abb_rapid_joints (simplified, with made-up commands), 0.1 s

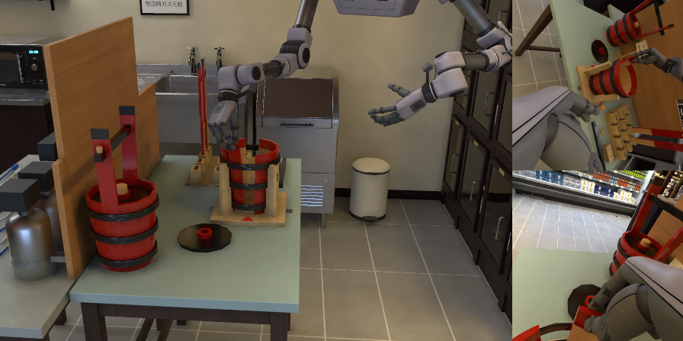R joints 31 -6 62 9 -58 7, 648 -164 250, -5 30 -95, 100 -3 -7, 3, tips 15 36 124, 21 54 127, 5 54 125, -12 43 56, -28 40 50. L joints -28 40 128 90 -60 55, 278 163 362, -30 -95 -8, -72 17 67, 96, tips 15 12 123, 26 -105 124, 5 -106 125, -16 -106 122, -40 -102 103. Torso joints 784. Base. Camera 1931 800 795, -77 -52 -37, -56 83 0
T_ROB_R: MoveAbsJ [30.6,-5.5,62.2,8.8,-58.3,6.9], v10, fine, tool0;
T_ROB_R: g_MoveTo 2.9;
T_ROB_R: Set_thumb [15.5,35.7,124.4];
T_ROB_R: Set_index [20.9,53.5,126.5];
T_ROB_R: Set_middle [5.0,53.7,125.0];
T_ROB_R: Set_ring [-11.8,42.8,55.7];
T_ROB_R: Set_little [-27.7,40.0,50.5];
T_ROB_L: MoveAbsJ [-27.9,39.9,127.9,89.8,-60.0,55.0], v10, fine, tool0;
T_ROB_L: g_MoveTo 96.0;
T_ROB_L: Set_thumb [15.1,12.0,123.1];
T_ROB_L: Set_index [25.9,-105.5,124.4];
T_ROB_L: Set_middle [5.0,-106.2,125.3];
T_ROB_L: Set_ring [-16.1,-106.3,121.7];
T_ROB_L: Set_little [-39.7,-102.1,103.2];
Set_torso [784.0];
Set_base [0.0,0.0,0.0];

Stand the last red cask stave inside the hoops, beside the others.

T_ROB_R: MoveAbsJ [29.8,-5.7,63.0,8.5,-56.9,6.4], v40, fine, tool0;
T_ROB_R: g_MoveTo 0.0;
T_ROB_R: Set_thumb [22.9,75.5,103.4];
T_ROB_R: Set_index [18.9,27.2,113.5];
T_ROB_R: Set_middle [5.0,37.7,115.8];
T_ROB_R: Set_ring [-11.7,42.8,55.7];
T_ROB_R: Set_little [-27.4,39.6,51.2];
T_ROB_L: Set_thumb [15.0,12.0,123.1];
T_ROB_L: Set_index [25.9,-105.4,124.4];
